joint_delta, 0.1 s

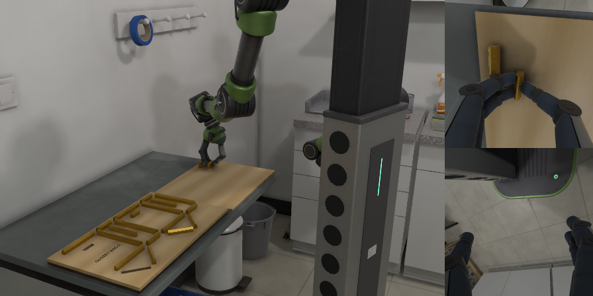R joints 0 -28 85 0 -113 0, 72 -222 714, -28 0 -96, 96 0 -28, 126, tips 0 -75 146, 12 74 147, -12 74 147. L joints -22 21 62 22 -107 44, 516 19 833, 13 5 -99, -93 -35 -14, 4, tips 0 10 143, 12 -11 145, -12 -11 145. Torso joints 736. Base. Camera -803 1182 1484, 70 -64 -32, -68 -73 -1

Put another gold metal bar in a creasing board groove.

Ri500500500m500500500 L481459608469483530496t500478487i500521490m500520490 B500500500
